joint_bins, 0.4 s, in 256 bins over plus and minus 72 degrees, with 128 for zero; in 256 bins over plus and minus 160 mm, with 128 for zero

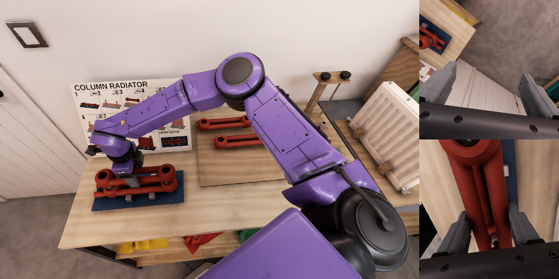R joints 105 10 60 85 87 77 -18, 503 -3 118, 0 -1 -100, 89 -46 0, 56. L joints 169 1 -19 86 33 -100 12, 470 373 459, 0 0 -100, 0 100 0, 94. Torso joints 835. Base. Head -33 52. Camera 115 -39 695, 52 -34 -78, -54 -84 0

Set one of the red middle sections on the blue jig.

128 127 128 127 128 128 128 118 128 128 128 128 128 128 128 255 128 128 128 128 128 128
